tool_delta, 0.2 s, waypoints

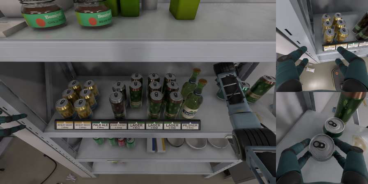R 511 456 504, 64 71 30, 42 0 -91, 53, tips 19 -35 131, 19 34 131, -19 35 131, -19 -35 131. L -428 349 216, 10 71 70, 99 0 -14, 76, tips 18 46 131, 19 -46 131, -19 -46 131, -19 46 131. Base. Head 0 45. Camera 556, 0 71 70, 100 0 0

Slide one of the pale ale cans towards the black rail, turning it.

R502500496500500500485t500514498i500478494m500475494r500525494 L499500499500500500501t500500500i500500500m500500500r500500500 B500500500 E500500
